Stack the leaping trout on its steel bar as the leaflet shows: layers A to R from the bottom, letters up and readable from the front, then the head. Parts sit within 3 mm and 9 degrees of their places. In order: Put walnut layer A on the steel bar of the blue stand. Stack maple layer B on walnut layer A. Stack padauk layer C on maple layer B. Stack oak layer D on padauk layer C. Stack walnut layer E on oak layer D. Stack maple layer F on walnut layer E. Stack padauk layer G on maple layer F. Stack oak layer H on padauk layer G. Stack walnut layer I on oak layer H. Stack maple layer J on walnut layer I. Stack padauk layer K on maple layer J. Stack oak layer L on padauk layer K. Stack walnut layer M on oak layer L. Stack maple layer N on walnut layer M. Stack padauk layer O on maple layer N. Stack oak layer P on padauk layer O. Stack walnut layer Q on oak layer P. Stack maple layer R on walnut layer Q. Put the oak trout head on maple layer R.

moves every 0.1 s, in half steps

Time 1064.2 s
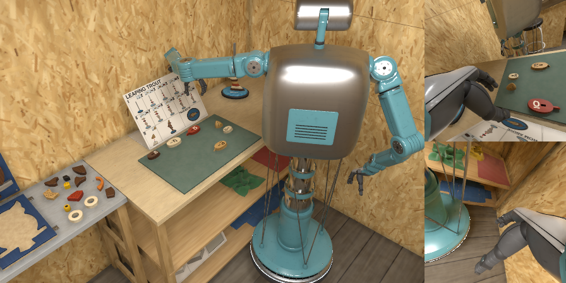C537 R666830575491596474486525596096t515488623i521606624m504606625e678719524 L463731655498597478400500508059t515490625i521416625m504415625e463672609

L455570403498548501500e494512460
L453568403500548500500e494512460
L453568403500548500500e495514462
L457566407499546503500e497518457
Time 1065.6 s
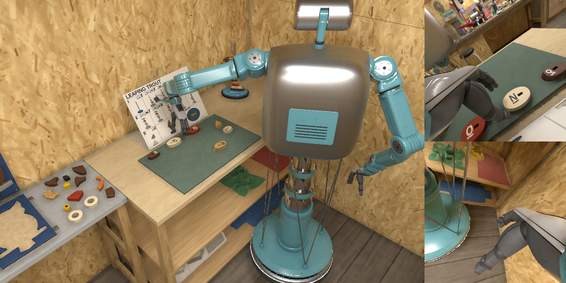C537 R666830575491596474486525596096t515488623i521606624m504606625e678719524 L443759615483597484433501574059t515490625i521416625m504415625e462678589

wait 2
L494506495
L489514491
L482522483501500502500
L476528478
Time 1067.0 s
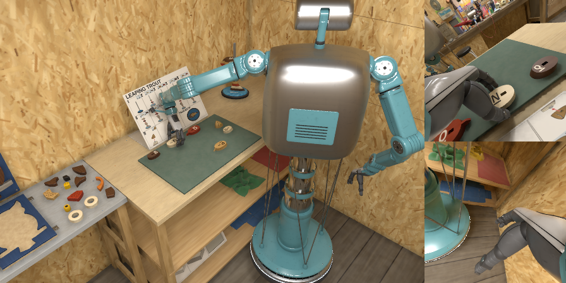C537 R666830575491596474486525596096t515488623i521606624m504606625e678719524 L437770609483597484433500574059t515490625i521416625m504416625e464685592

hold
hold
L497504499t500495500i500505500m500505501
L497502499
Li500505500
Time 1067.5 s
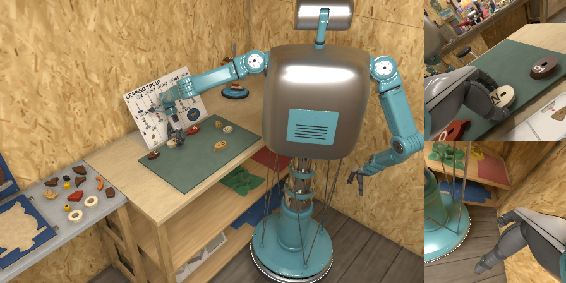C537 R666830575491596474486525596096t515488623i521606624m504606625e678719524 L437770609483597484433501574052t515487625i521420625m504418625e464685591

L498502501t500496500i500505500m500505500
Lt500496500i500505500m500505500
L499502503i500505500m500505500
Lt500501500i500501500m500505500
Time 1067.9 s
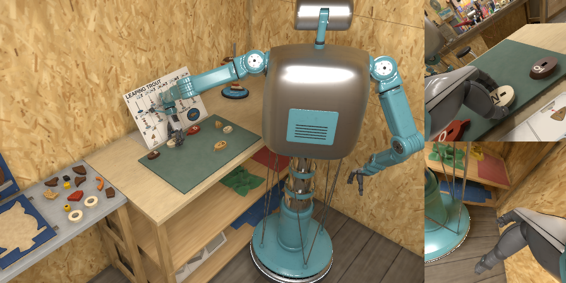C537 R666830575491596474486525596096t515488623i521606624m504606625e678719524 L436770609483597484433500574046t515484625i521424626m504422625e464685591

Lm500505500
Lm500505500
Lm500505500
Lt500498500i500502500m499500500
L498500501t500493499i500504499m500501500
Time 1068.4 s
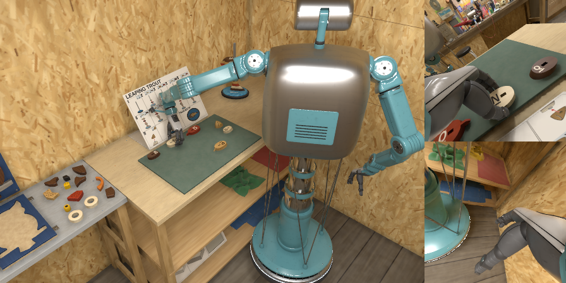C537 R666830575491596474486525596096t515488623i521606624m504606625e678719524 L436770609483597484433500574046t515486625i521425626m504426625e464685591

L498490501t500491499i500505499
L500476500m500502499
L501454502m500503499
L501440502
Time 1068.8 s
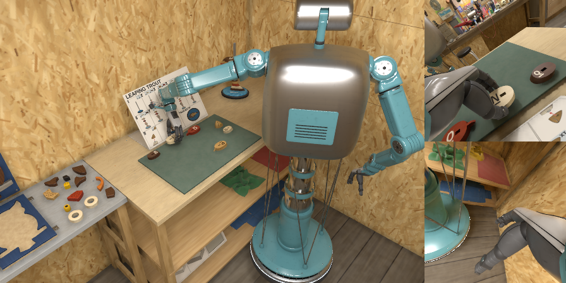C537 R666830575491596474486525596096t515488623i521606624m504606625e678719524 L436765609482597485433500574043t515484624i521426625m504425625e463681589

L502448499i500505500
L499464498
L499482498
L500494500
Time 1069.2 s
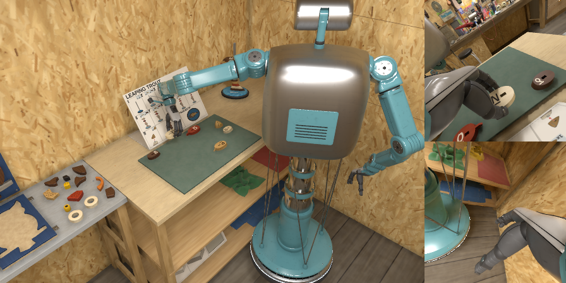C537 R666830575491596474486525596096t515488623i521606624m504606625e678719524 L436756609482597485433500574043t515484624i522426626m504425625e461676585

hold
hold
L507494515500490500500
L516486531500476500500
L530474556500456500500
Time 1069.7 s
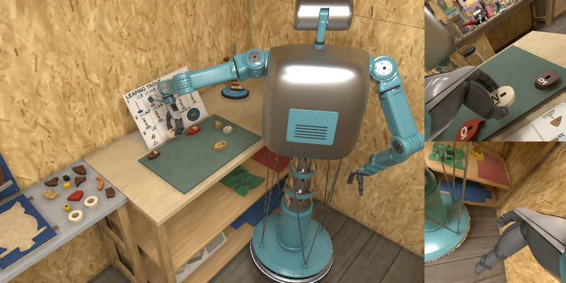C537 R666830575491596474486525596096t515488623i521606624m504606625e678719524 L438755612484597483427500568043t515484624i522426626m504425625e462677587

L541464577500440500500
L547456590500428500500
L548454594500424500500e503498529
L548454596502422499500e500498521
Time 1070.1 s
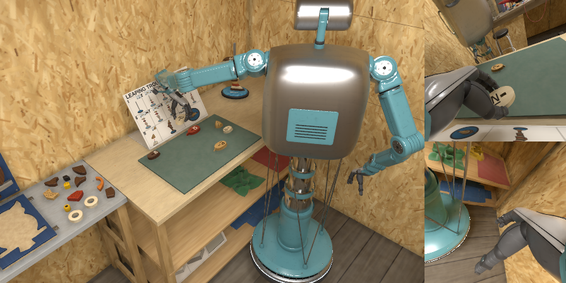C537 R666830575491596474486525596096t515488623i521606624m504606625e678719524 L448746630493597477403499525043t515484624i522426626m504425625e462677595

L550456595502422499500e500500508
L550454595502422499500e501504496
L550454595500422500500e501506489
L549456592502424499500
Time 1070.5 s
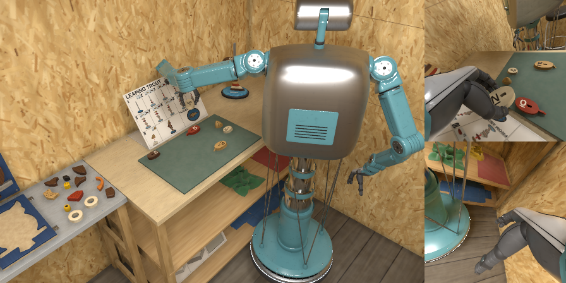C537 R666830575491596474486525596096t515488623i521606624m504606625e678719524 L459736650506597477405499469043t515484624i522426626m504425625e462677595

L545460585502430499500
L534470563502446499500
L523482539502464499500
L510492520502482499500
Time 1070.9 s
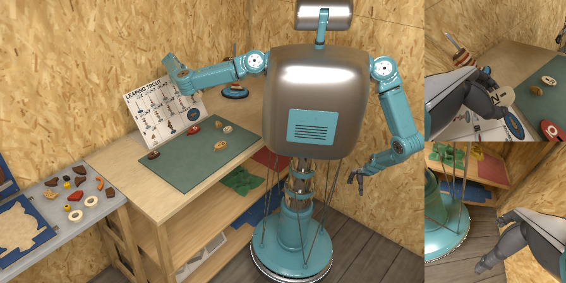C537 R666830575491596474486525596096t515488623i521606624m504606625e678719524 L467730663514597481423499436043t515484624i522426626m504425625e462679593

hold
hold
hold
hold
Le508524500
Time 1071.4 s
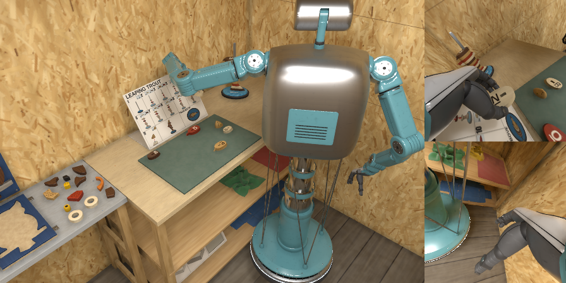C537 R666830575491596474486525596096t515488623i521606624m504606625e678719524 L467729665515597483426500432043t515484624i522426626m504425625e462680593

Le514544506
Le519550509
Le521548512
Le521546514
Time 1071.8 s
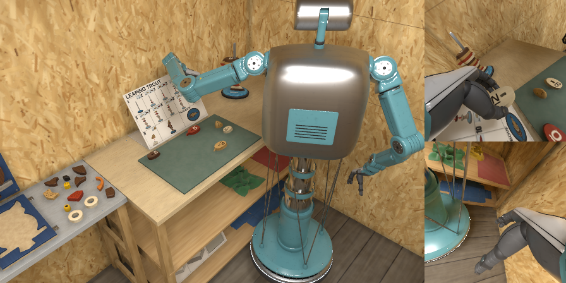C537 R666829575491596474486525596096t515488623i521606624m504606625e678719524 L467729665515597483426500432043t515484624i522426626m504425625e466689594

Le524546518
Le528544523
Le529540525
Lt502493500i499505499e520528519
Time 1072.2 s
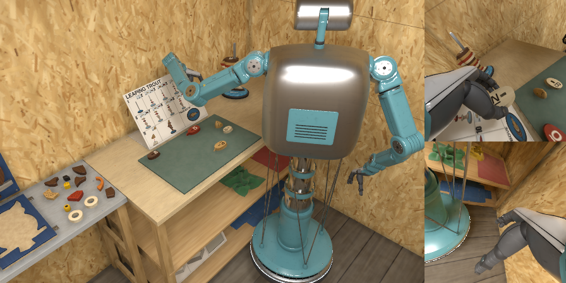C537 R666830575491596474486525596096t515488623i521606624m504606625e678719524 L467729665516597483426500432043t515484624i522426626m504425625e472699599

hold
hold
L505490511500498500500e494490500
L514478525500494500500e489480504
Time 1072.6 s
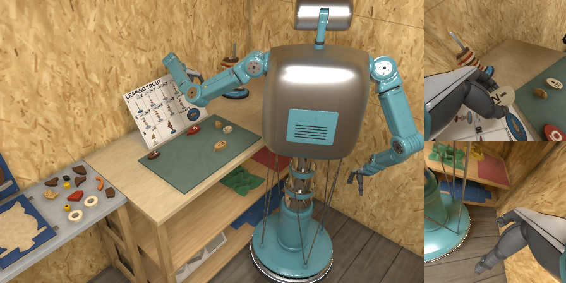C537 R666830575491596474486525596096t515488623i521606624m504606625e678719524 L468729665516597483427500432043t516485625i521426626m504426625e472700600

L527460548500488500500t500492499e489476518
L538446568500482500500
L544436581500480500500
L547430584500480500500
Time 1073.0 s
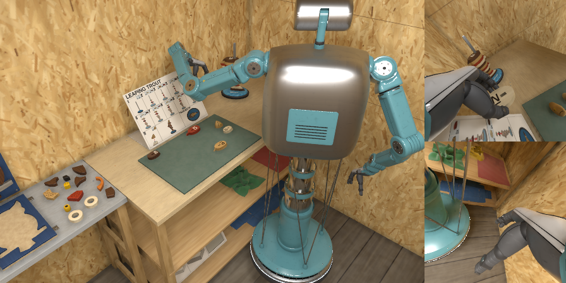C537 R666830575491596474486525596096t515488623i521606624m504606625e678719524 L474720676517597484433499425043t516484625i521426626m504426625e470694607

L547428586502478499500
L548428588502478499500
L548428588502478499500
L548428588502476499500t499493499
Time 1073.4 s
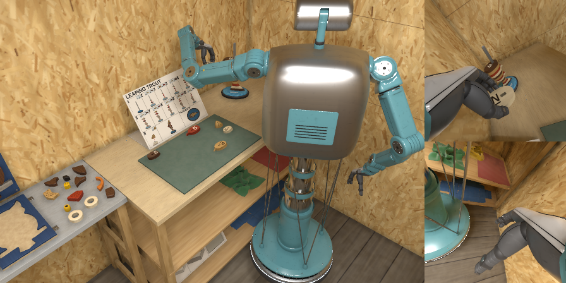C537 R666830575491596474486525596096t515488623i521606624m504606625e678719524 L486703697519597487447499415043t516484625i521426626m504426625e471684620

L546430588502476499500
L548430588502478499500
L548438588502480499500
L547450586502480499500
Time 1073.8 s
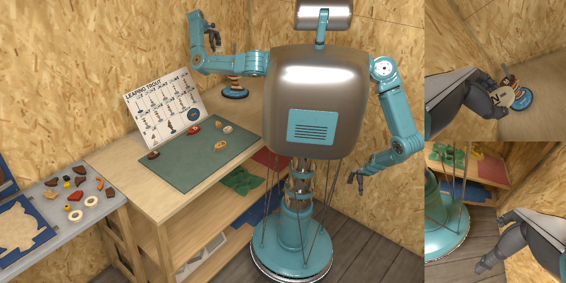C537 R666830575491596474486525596096t515488623i521606624m504606625e678719524 L495690713521597490460499408043t515485625i521426626m504426625e480677637

L548470581502482499500
L545486578502484499500
L542498575503486501500
L540502567501488502500
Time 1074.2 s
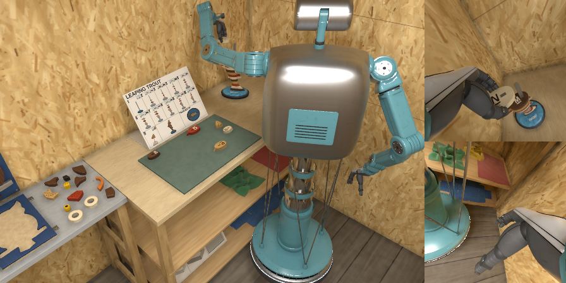C537 R666830575491596474486525596096t515488623i521606624m504606625e678719524 L505685732523597493473499404043t515485625i521426626m504426625e493670650

L530504551501492502500
L519502534503496501500
L509502516
hold
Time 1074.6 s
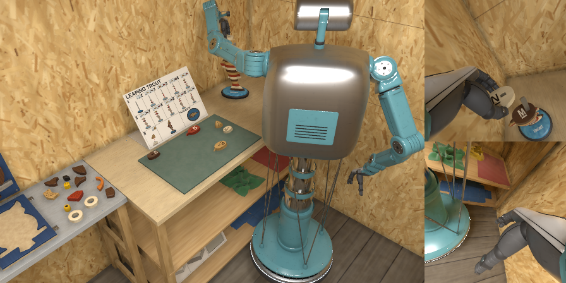C537 R666830575491596474486525596096t515488623i521606624m504606625e678719524 L510685740522597494477500403043t515485625i521426626m504426625e500666654

L500500500500498500500
hold
hold
hold
hold
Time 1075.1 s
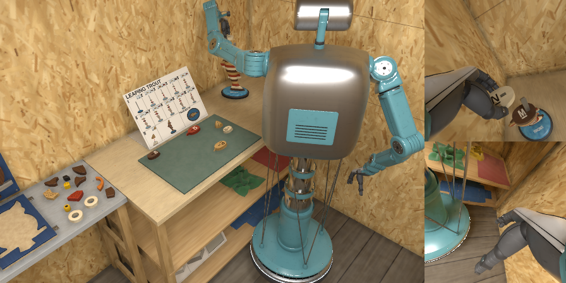C537 R666830575491596474486525596096t515488623i521606624m504606625e678719524 L510685740522597495478500403043t515485625i521426626m504426625e499666654

L507500496
L514502490
L520504483
L525506480
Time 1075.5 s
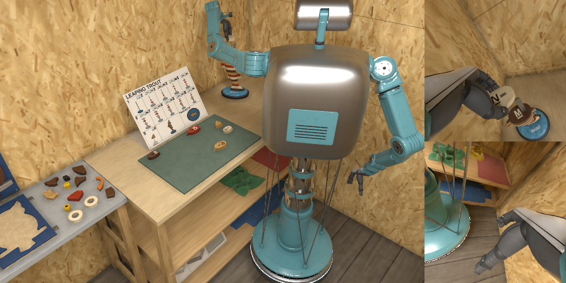C537 R666830575491596474486525596096t515488623i521606624m504606625e678719524 L513686737522597495478500403043t515485625i521426626m504426625e498670653

L526506482e498530492
L522506483
L515508489
L508510493
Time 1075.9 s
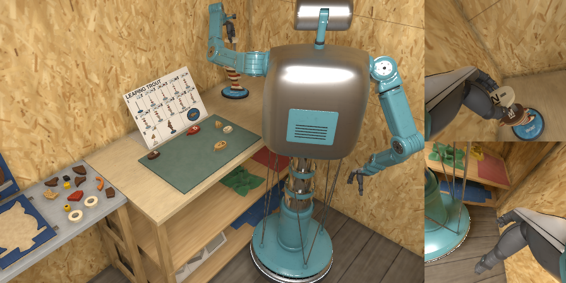C537 R666830575491596474486525596096t515488623i521606624m504606625e678719524 L517687734522597495478500403043t515485625i521426626m504426625e497675651

L503512497
L500512500
L500512500
L500512500
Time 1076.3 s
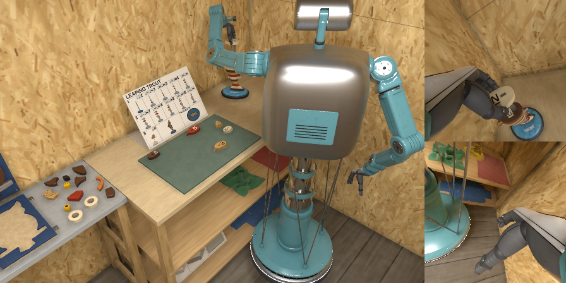C537 R666830575491596474486525596096t515488623i521606624m504606625e678719524 L517689734522597495478500403043t515485625i521426626m504426625e497677651

L500508500
hold
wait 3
L500508500
L500516500
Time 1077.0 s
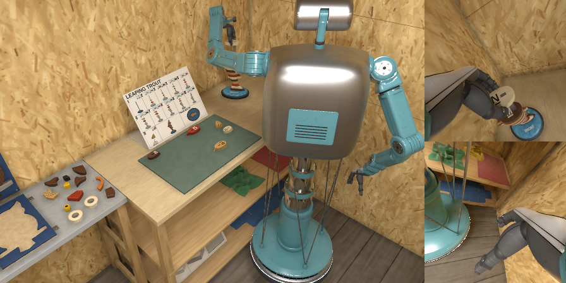C537 R666830575491596474486525596096t515488623i521606624m504606625e678719524 L517691734522597495478500403043t515485625i521426626m504426625e497678650

L500530500
L500544500
L500564500
L498574501
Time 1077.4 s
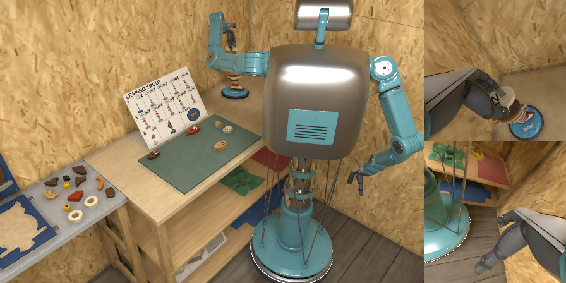C537 R666830575491596474486525596096t515488623i521606624m504606625e678719524 L517700734522597495478500403043t515485625i521426626m504426625e496683648

L500568500
L500552500
L500534500
L500518500
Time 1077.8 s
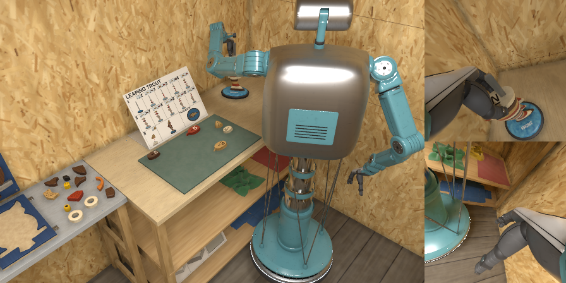C537 R666830575491596474486525596096t515488623i521606624m504606625e678719524 L517712734522597494477500403043t515485625i521426626m504426625e496688646

L500506500
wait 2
Lt501496500i500502500m500501500
L500500500t499500500i500501500m500501500
Lt500501500i500499500m500499500
L500500500t500502500i500498500m500498500
L494494502t500502500i500497500m500497500
